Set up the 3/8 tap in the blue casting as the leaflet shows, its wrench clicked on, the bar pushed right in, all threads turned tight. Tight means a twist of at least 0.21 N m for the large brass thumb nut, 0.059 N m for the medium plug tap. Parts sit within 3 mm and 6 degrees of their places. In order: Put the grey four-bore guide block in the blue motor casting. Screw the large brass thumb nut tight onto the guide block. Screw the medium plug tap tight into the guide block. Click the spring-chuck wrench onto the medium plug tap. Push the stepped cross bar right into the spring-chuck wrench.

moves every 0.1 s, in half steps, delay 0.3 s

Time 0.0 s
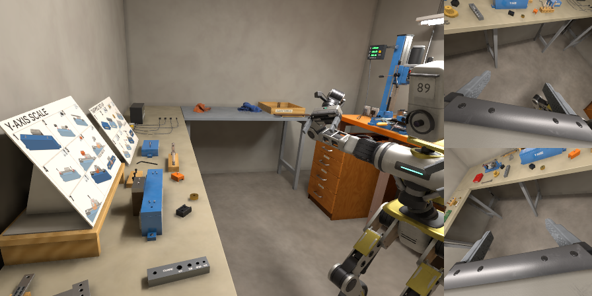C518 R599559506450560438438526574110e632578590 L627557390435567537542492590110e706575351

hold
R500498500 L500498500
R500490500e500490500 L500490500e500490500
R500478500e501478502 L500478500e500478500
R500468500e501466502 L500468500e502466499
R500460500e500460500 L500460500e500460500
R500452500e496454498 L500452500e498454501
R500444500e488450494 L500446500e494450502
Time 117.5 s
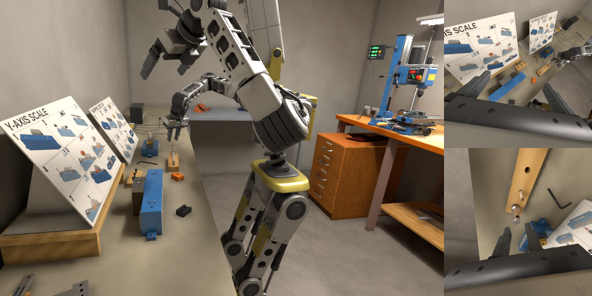C518 R441590556479594525424501435030e482521606 L460505425445567550562492578110e527523369

R500540500
R500538500500500500500
R500534500
R500520500
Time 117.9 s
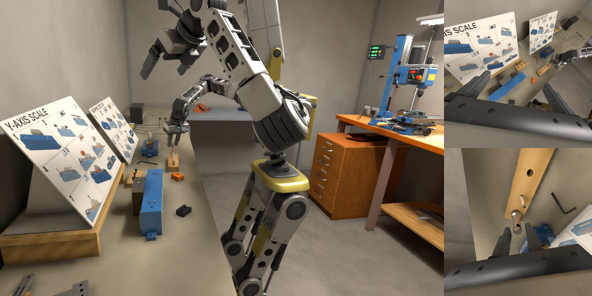C518 R441599556478595524425499434030e481523605 L460505425445567550562492578110e527523369

hold
hold
R500500500500500500470
hold
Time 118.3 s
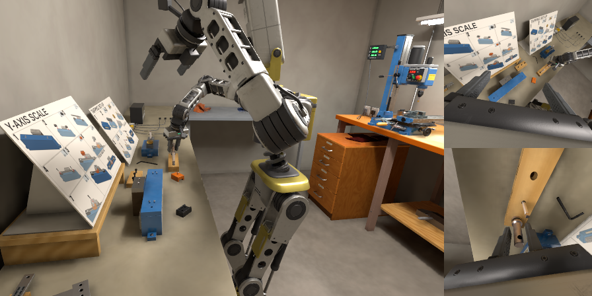C518 R441604556478595524425500434030e479525604 L460505425445567550562492578110e527523369

hold
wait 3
R500470500
R498440501
R487432510
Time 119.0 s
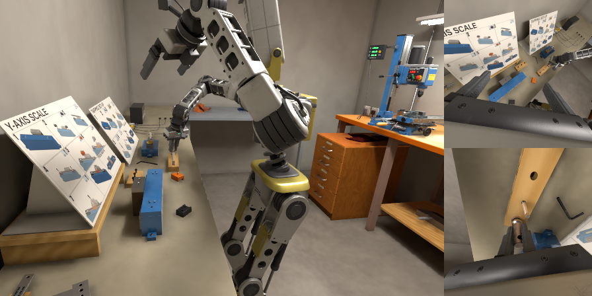C518 R441604556478595524425500434015e479525604 L460505425445567550562492578110e527523369

R474436522498500501500e525484519
R452440542492496506500
R429444559487494510500
R418450573489496509500
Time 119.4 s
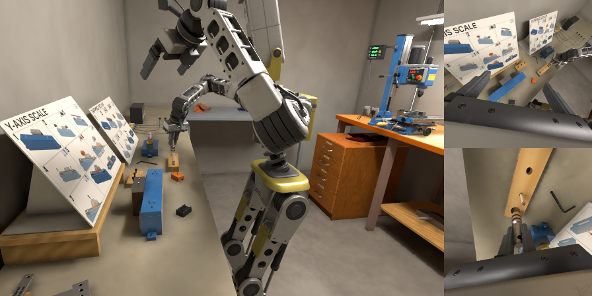C518 R439594557478595524425499434015e482523606 L460505425445567550562492578110e527523369

R411452581496498505500
R411456584509502498500
R418460581515504491500
R433472567513504490500e458476469
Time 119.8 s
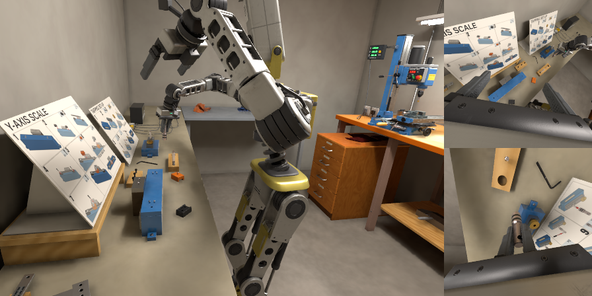C518 R425582569473595516427491432015e491522612 L460505425445567550562492578110e528523369

R448486550e473484478
R468502530e482494486
R485518514503500500500
R495516504
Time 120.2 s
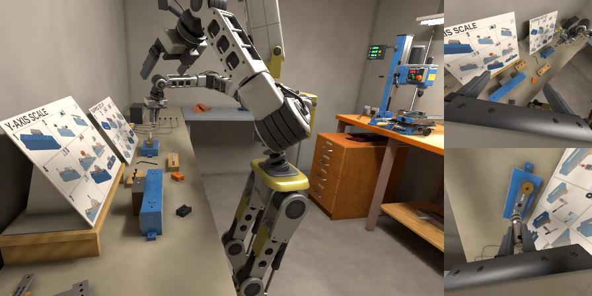C518 R408574587479595523425499434015e484519607 L459505425445567550562492578110e528523369

hold
hold
hold
R500502500
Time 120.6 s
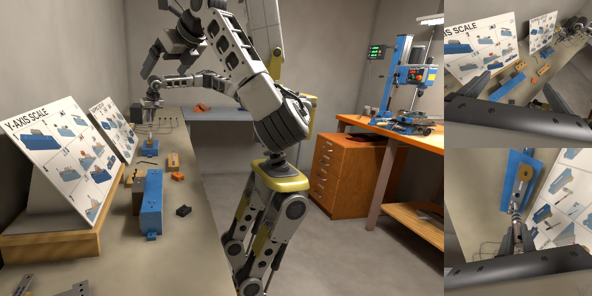C518 R403576591479595524425500434015e482518605 L460505425445567550562492578110e527523369

R500506497
R500508497
R502508499
R500510500
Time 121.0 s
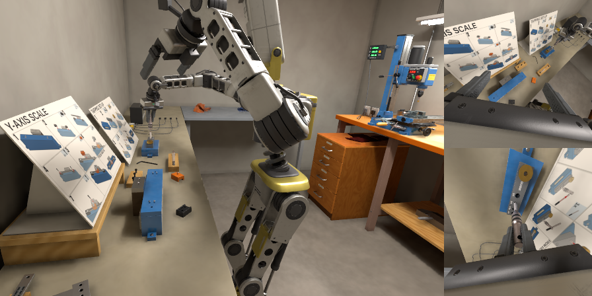C518 R403577591479595524425500434015e482518605 L460505425445567550562492578110e527523369

R500510500
R502510499
R502510499
R500510500
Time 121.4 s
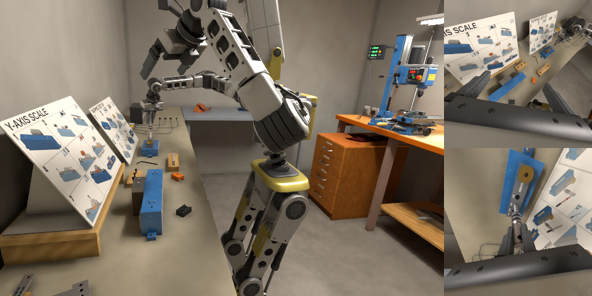C518 R403579591478595524425500434015e481519605 L460505425445567550562492578110e527523369

R500510500
R500510500
R500510500
R502510499
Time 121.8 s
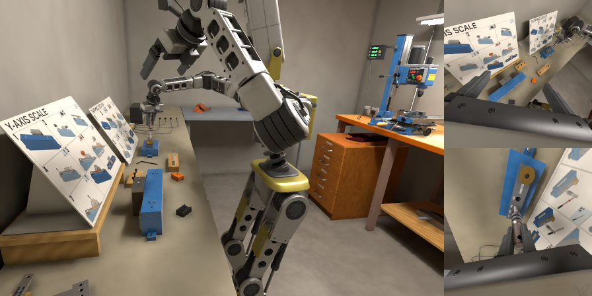C518 R403581591478595524425500434015e481520605 L460505425445567550562492578110e527523369

R502514499
R500516500
R498500501
R500500500
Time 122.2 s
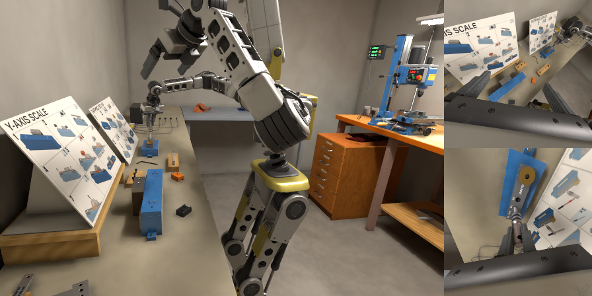C518 R403582591478594525425500434015e481520605 L460505425445567550562492578110e527523369

hold
hold
hold
hold
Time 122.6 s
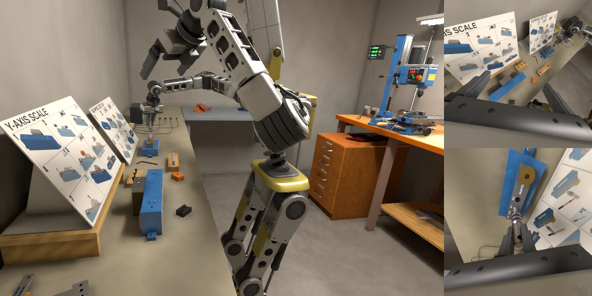C518 R403582591479595524425500434015e481520605 L459505425445567550562492578110e528523369

R501506502
R503510500
R502516499
R500520500
R501526502
R501530502
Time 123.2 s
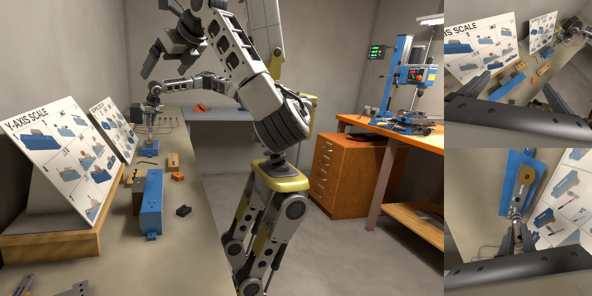C518 R403582591478594525425500434015e481520605 L460505425445567550562492578110e527523369

hold
hold
hold
R501520502
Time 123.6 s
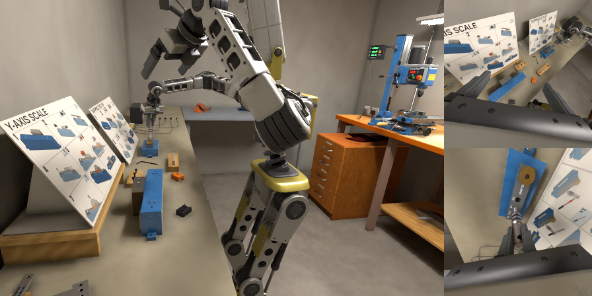C518 R403582591477594525425500434015e481520605 L460505425445566550562492578110e528523369

R501512502
R500504500
R500496500
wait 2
R502494499
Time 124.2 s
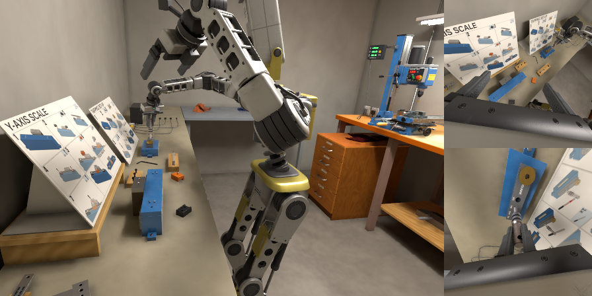C518 R403582591478594525425500434015e481520605 L460505425445567550562492578110e528523369

hold
hold
hold
R502498499
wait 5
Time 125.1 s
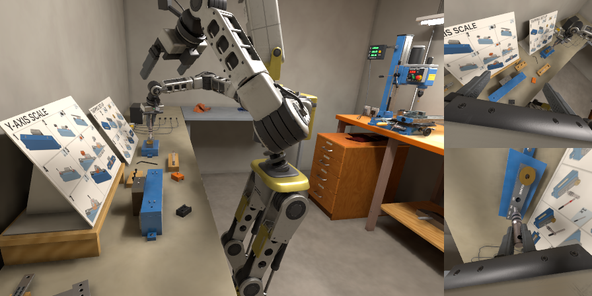C518 R403582591478595524425500434015e481520605 L459505425445567550562492578110e527523369

hold
hold
R500500500500500500515
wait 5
R500468500
R500438500
R502434499
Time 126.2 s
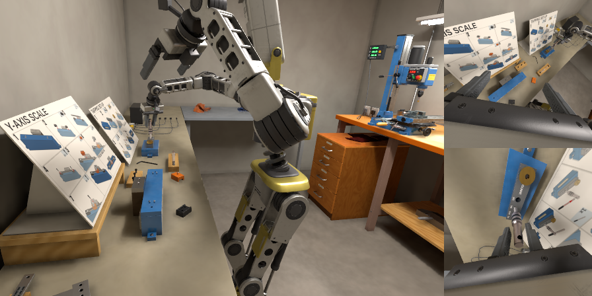C518 R403582591478595524425500434030e481520605 L460505425445567550562492578110e527523369

R504442495
R503454485497508502500
R504464472492516506500
R507476460484534515500
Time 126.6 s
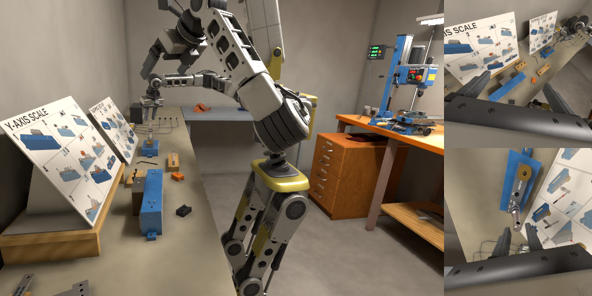C518 R403572591478595524425500434030e482518605 L460505425445567550562492578110e527523369

R508486448476552521500
R509496443467566523500
R510502437460574523500
R511508439460574520500e505498504
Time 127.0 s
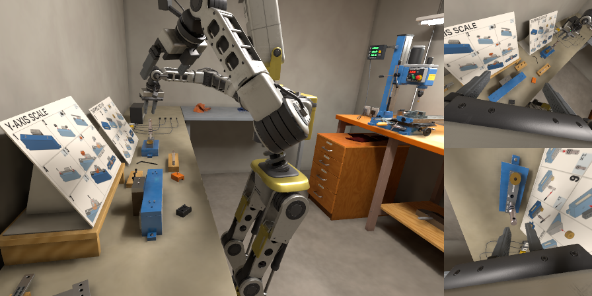C518 R405564585476595521417491445030e482516605 L460505425445567550562492578110e527523369

R509508443465566517500
R508508451471548512500
R506508462480530507500
R503504480490516503500
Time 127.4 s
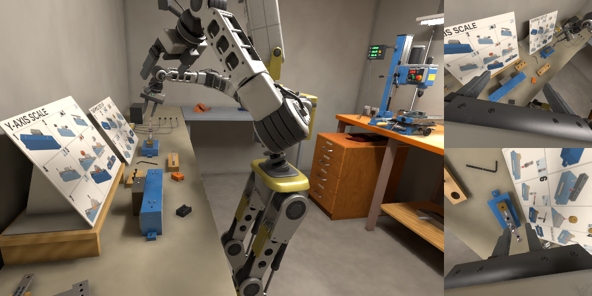C518 R407564572468594511405468500030e484517606 L460505425445567550562492578110e527523369

hold
hold
hold
B504500499
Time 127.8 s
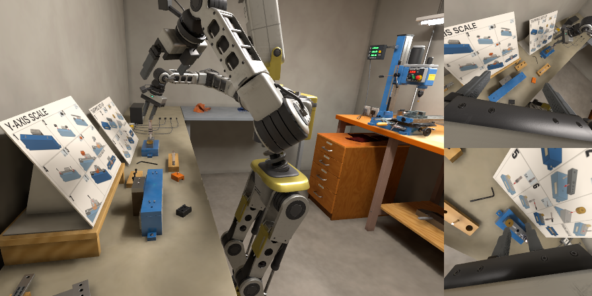C518 R408565563464593505411464529030e483517606 L460505425445567550562492578110e528523369

B517500495
B533500491
B544500488
B546499487
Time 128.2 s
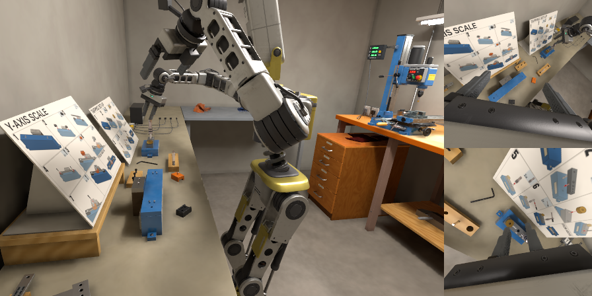C518 R408565563464593505412464530030e483517606 L459505425445567550562492578110e527523369

B540499488
B527500492
B511500497
hold
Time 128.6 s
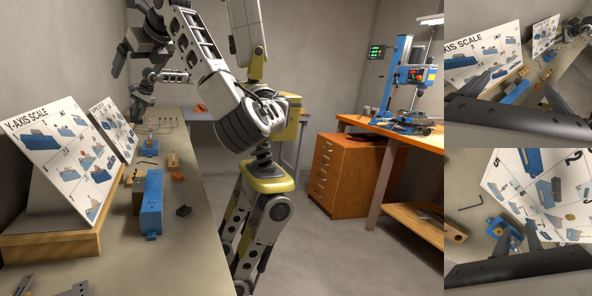C518 R393565564464593506412464532030e470517605 L440505424447567552564492576110e506523366

hold
hold
hold
hold
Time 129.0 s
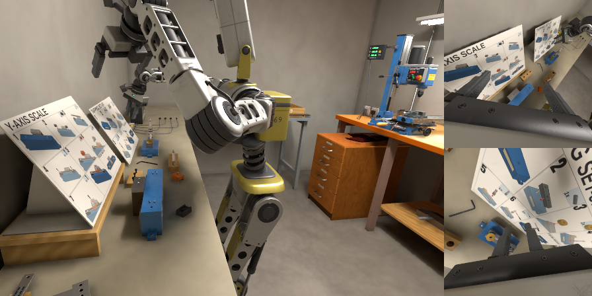C518 R387565565464593507413464534030e464517604 L432505424448567553566492575110e497523365

hold
R511512474500500500488
R523528445
R529538417497498500500
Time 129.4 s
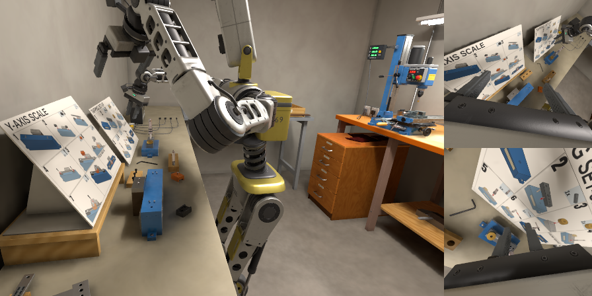C518 R387565565464593507413464534030e465517604 L432505424448567553566492575110e497523365

R530544398493498500500
R524546391489496499500
R513544389486498498500e448492452
R500542389482516499500e441494439
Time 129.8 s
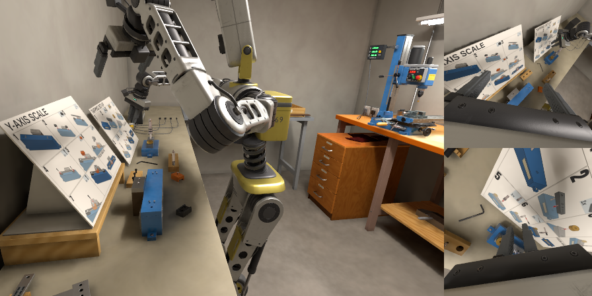C518 R391570554464593506413464533018e462518602 L432505424448567553566492575110e497523365

R490538392476536498500
R482532408475544497500
R477524427474546495500
R473522442473546491500
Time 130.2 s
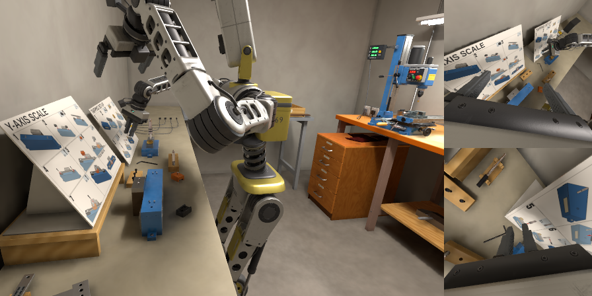C518 R394580529465594498414469540018e450517592 L432505424448567553566492575110e497523365

R471522449472544486500
R473524452471542479500
R476524453471538475500
R481524459473530475500
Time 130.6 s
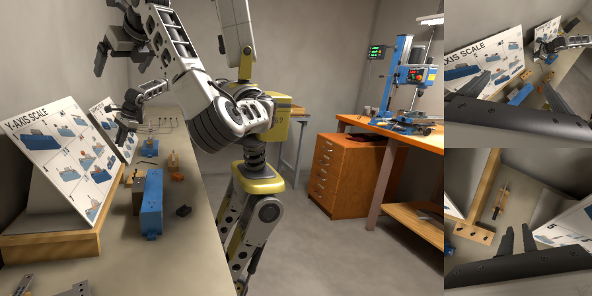C518 R390587512467594491433484572018e441520579 L432505424448567553566492575110e497523365

R483524465476524475500
R485524471479520479500
R488526474481518479500
R490534480484518482500
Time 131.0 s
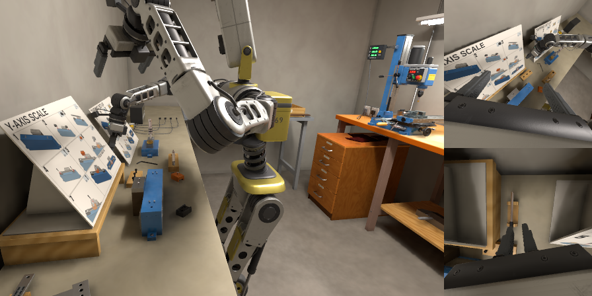C518 R384592502480596478456511589018e436526571 L432505424448567553566492575110e497523365

R491540485489516486500
R492542493493510490500
R496538498
R498524501500502500500
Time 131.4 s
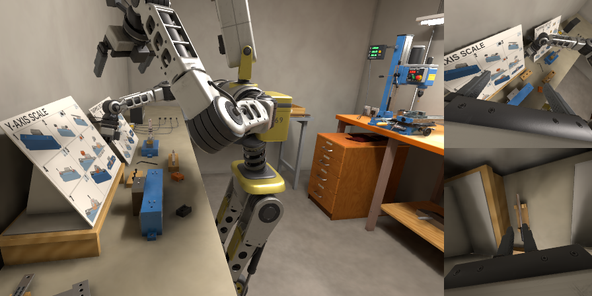C518 R382598496492594467473530591018e434533566 L432505424448567553566492575110e497523365

hold
hold
hold
R499514496
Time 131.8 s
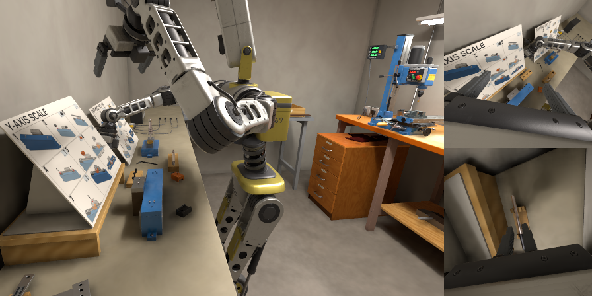C518 R381606495494593464479534592018e434538564 L432505424448567553566492575110e497523365

R498528491
R499532488
R498528491
R499516496498500501500
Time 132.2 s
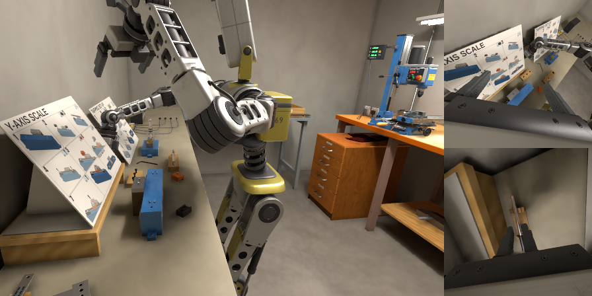C518 R381608494494593464479534592018e434538563 L432505424448567553566492575110e497523365

hold
R500500500
hold
R500500500500500500482
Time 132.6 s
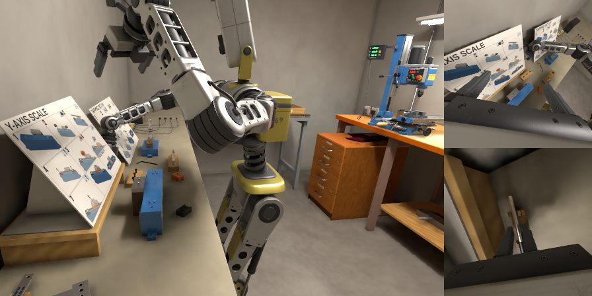C518 R380613493494593464479534592018e434541560 L432505424448567553566492575110e497523365

hold
R500500500
hold
hold
hold
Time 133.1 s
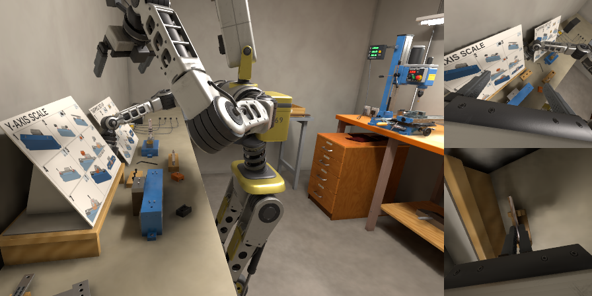C518 R380613493494593464479534591007e434542561 L432505424448567553566492575110e497523365

R500476500
R500452500
R500442500
R500442500500496500500e498464507
R500440503501492502500
R502440506504490502500
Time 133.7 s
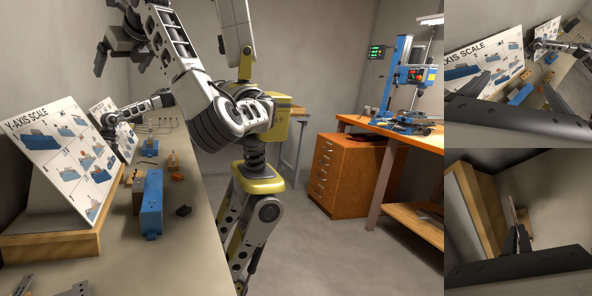C518 R380608493493593464479534592007e434539562 L432505424448567553566492575110e497523365

R503436508502488503500
R506432511504486505500
R509426518504484505500
R511422527504480505500
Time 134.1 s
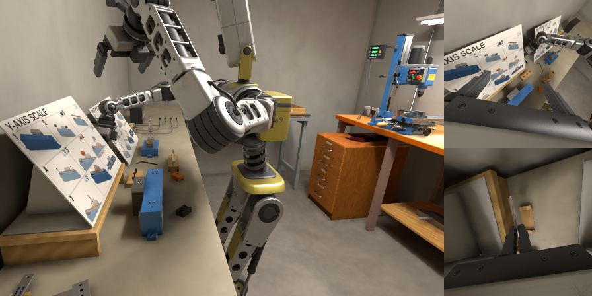C518 R380595493494593465474533591007e433532564 L432505424448567553566492575110e497523365

R515422539505476506500
R522428551506474508500
R528438566506470508500
R535452582506468508500
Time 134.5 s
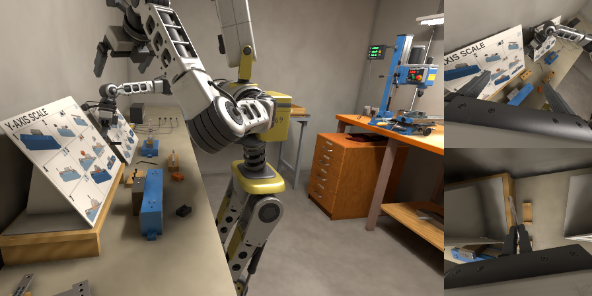C518 R382579497495594466461529587007e435524568 L432505424448567553566492575110e497523365

R541470597506464508500
R548486609508458507500
R549496616509456508500
R546500619509456508500
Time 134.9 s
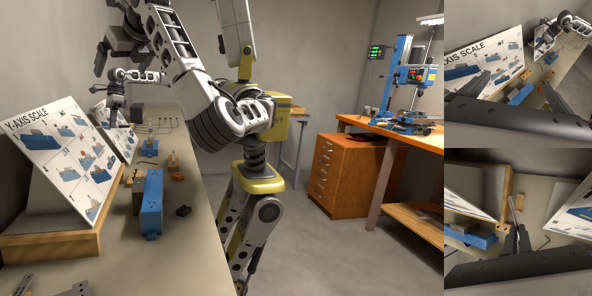C518 R388565512495595469441522578007e441519580 L432505424448567553566492575110e497523365

R538502622509454508500e569506563
R532502624508454507500
R523500626508456507500
R515502627508456507500
